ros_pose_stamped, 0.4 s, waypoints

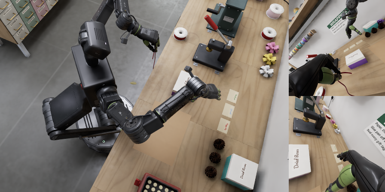R 480 -380 1072, 0 0 -100, 100 0 0, 96, tips 15 -12 123, 21 106 124, 4 106 125, -13 107 122, -28 104 102. L 347 -55 1104, 29 -19 -94, -78 52 -35, 0, tips 15 -38 126, 17 -51 125, 6 -45 63, -10 -43 56, -22 -42 51. Camera -4 -720 2062, 19 40 -90, 93 -35 4
right_pose: {position: {x: 0.4802, y: -0.3796, z: 1.0723}, orientation: {x: -0.707, y: -0.707, z: 0.000, w: 0.002}}
right_gripper: {position: 0.0960}
right_thumb: {thumb_x: 0.0149, thumb_y: -0.0120, thumb_z: 0.1231}
right_index: {index_x: 0.0211, index_y: 0.1056, index_z: 0.1242}
right_middle: {middle_x: 0.0039, middle_y: 0.1063, middle_z: 0.1253}
right_ring: {ring_x: -0.0126, ring_y: 0.1067, ring_z: 0.1216}
right_little: {little_x: -0.0281, little_y: 0.1044, little_z: 0.1022}
left_pose: {position: {x: 0.3475, y: -0.0554, z: 1.1037}, orientation: {x: -0.464, y: 0.867, z: -0.158, w: 0.085}}
left_gripper: {position: 0.0000}
left_thumb: {thumb_x: 0.0146, thumb_y: -0.0382, thumb_z: 0.1256}
left_index: {index_x: 0.0167, index_y: -0.0509, index_z: 0.1255}
left_middle: {middle_x: 0.0063, middle_y: -0.0450, middle_z: 0.0627}
left_ring: {ring_x: -0.0099, ring_y: -0.0434, ring_z: 0.0558}
left_little: {little_x: -0.0217, little_y: -0.0416, little_z: 0.0510}

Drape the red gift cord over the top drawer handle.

right_pose: {position: {x: 0.4803, y: -0.3797, z: 1.0722}, orientation: {x: -0.707, y: -0.707, z: 0.000, w: 0.001}}
left_pose: {position: {x: 0.3456, y: -0.0512, z: 1.0496}, orientation: {x: -0.445, y: 0.879, z: -0.151, w: 0.084}}
left_thumb: {thumb_x: 0.0158, thumb_y: -0.0559, thumb_z: 0.1197}
left_index: {index_x: 0.0187, index_y: -0.0368, index_z: 0.1204}
left_middle: {middle_x: 0.0063, middle_y: -0.0448, middle_z: 0.0633}
left_ring: {ring_x: -0.0101, ring_y: -0.0437, ring_z: 0.0556}
left_little: {little_x: -0.0211, little_y: -0.0408, little_z: 0.0519}
